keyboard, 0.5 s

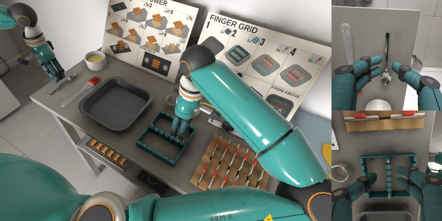R 72 481 324, 0 100 1, -51 0 -86, 33, tips 0 -26 146, 12 24 147, -12 24 147. L -416 531 584, 0 100 -1, -85 0 52, 16, tips 0 17 146, 12 -16 146, -12 -16 146. Camera 594, 3 78 63, 100 -4 0

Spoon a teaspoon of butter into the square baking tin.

L> d4 f11 w7
